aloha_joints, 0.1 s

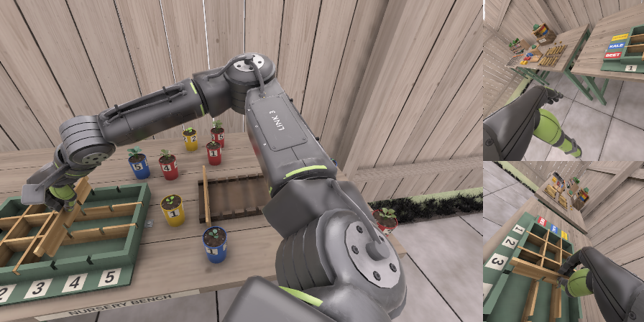R joints 115 44 -116 106 69 -44 50, 557 -140 918, 15 1 -99, 90 41 15, 3, tips 16 43 123, 21 58 126, 5 64 126, -10 40 66, -22 39 60. L joints 117 72 -88 114 82 -86 46, 452 328 1038, 1 -1 -100, -100 -9 -1, 96, tips 15 12 123, 21 -106 124, 4 -106 125, -13 -107 122, -28 -104 102. Torso joints 305. Base. Head -59 38. Camera 67 -73 1287, 41 -68 -61, -85 -52 0
[2.047, 1.260, -1.530, 1.989, 1.436, -1.509, 0.810, 1.00, 0.015, 0.012, 0.123, 0.021, -0.106, 0.124, 0.004, -0.106, 0.125, -0.013, -0.107, 0.122, -0.028, -0.104, 0.102, 2.001, 0.774, -2.025, 1.850, 1.198, -0.763, 0.866, 0.03, 0.016, 0.043, 0.123, 0.021, 0.058, 0.126, 0.005, 0.064, 0.126, -0.010, 0.040, 0.066, -0.022, 0.039, 0.060, 0.305, 0.000, 0.000, 0.000, -1.025, 0.659]

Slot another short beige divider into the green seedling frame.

[2.047, 1.260, -1.530, 1.988, 1.436, -1.510, 0.810, 1.00, 0.015, 0.012, 0.123, 0.021, -0.106, 0.124, 0.004, -0.106, 0.125, -0.013, -0.107, 0.122, -0.028, -0.104, 0.102, 2.000, 0.803, -2.038, 1.870, 1.159, -0.709, 0.890, 0.00, 0.020, 0.053, 0.119, 0.020, 0.049, 0.122, 0.005, 0.063, 0.126, -0.010, 0.040, 0.067, -0.020, 0.039, 0.060, 0.305, 0.000, 0.000, 0.000, -1.025, 0.659]
